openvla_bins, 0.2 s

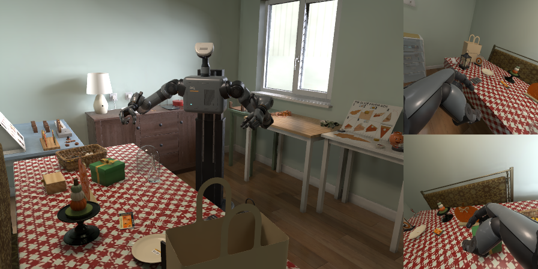R -410 -67 1738, 40 77 -50, -87 13 -48, 15, tips 17 24 123, 25 68 125, 6 44 75, -13 40 67. L 231 -43 1649, -76 65 4, -18 -27 95, 30, tips 17 -15 123, 26 -78 125, 6 -44 75, -13 -40 67. Base. Camera 715, 1 -96 -27

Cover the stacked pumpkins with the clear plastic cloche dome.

128 128 128 128 128 128 41 128 128 128 128 128 128 128 128 128 128 128 128 128 128 128 128 128 128 79 128 128 128 128 128 128 128 128 128 128 128 128 128 128 109
